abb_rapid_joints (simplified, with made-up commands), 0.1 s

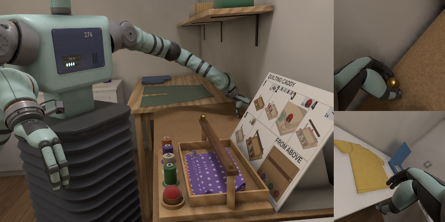R joints 2 22 8 140 42 -108 56, 401 -333 196, 25 -8 -97, 93 -26 26, 45, tips 13 10 105, 18 68 105, 3 68 105. L joints 8 75 -32 68 67 -31 48, 395 655 15, -1 0 -100, -84 -54 1, 32, tips 12 -17 104, 18 -61 105, 4 -62 105. Torso joints 311. Base. Camera 793 -541 424, -56 78 -29, 82 57 -7
T_ROB_R: MoveAbsJ [2.2,21.6,8.5,139.5,41.8,-108.5,56.3], v10, fine, tool0;
T_ROB_R: g_MoveTo 45.3;
T_ROB_R: Set_thumb [12.8,10.4,104.6];
T_ROB_R: Set_index [18.0,68.1,105.0];
T_ROB_R: Set_middle [3.3,68.4,105.3];
T_ROB_L: MoveAbsJ [8.5,75.4,-32.3,68.0,66.8,-31.0,47.9], v10, fine, tool0;
T_ROB_L: g_MoveTo 31.5;
T_ROB_L: Set_thumb [12.5,-17.5,104.5];
T_ROB_L: Set_index [18.2,-61.3,104.8];
T_ROB_L: Set_middle [3.9,-61.8,105.1];
Set_torso [310.7];
Set_base [0.0,0.0,0.0];

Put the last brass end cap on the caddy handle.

T_ROB_R: MoveAbsJ [2.2,21.6,8.4,139.5,41.7,-108.5,56.3], v10, fine, tool0;
T_ROB_R: Set_thumb [13.1,10.4,104.5];
T_ROB_R: Set_middle [3.3,68.1,105.4];
T_ROB_L: g_MoveTo 28.7;
T_ROB_L: Set_thumb [12.5,-20.4,104.5];
T_ROB_L: Set_index [18.2,-60.3,104.8];
T_ROB_L: Set_middle [3.9,-59.8,105.1];
Set_base [0.0,0.1,0.0];
